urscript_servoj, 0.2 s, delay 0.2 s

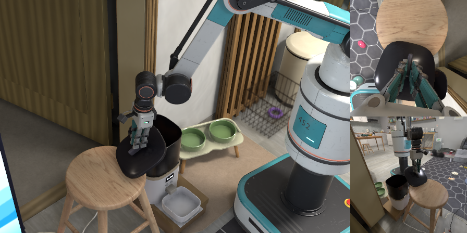R joints 31 71 156 1 85 -19, 600 -345 564, 9 -2 -100, -21 -98 0, 13. Torso joints 13. Camera 1275 722 1851, -45 -58 -68, -82 57 6
servoj([0.5487, 1.2336, 2.7189, 0.0242, 1.4899, -0.3382])
rq_move(228)
set_torso([0.013])

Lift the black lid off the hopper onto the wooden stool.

servoj([0.5560, 1.2136, 2.7662, 0.0231, 1.4958, -0.3719])
rq_move(254)
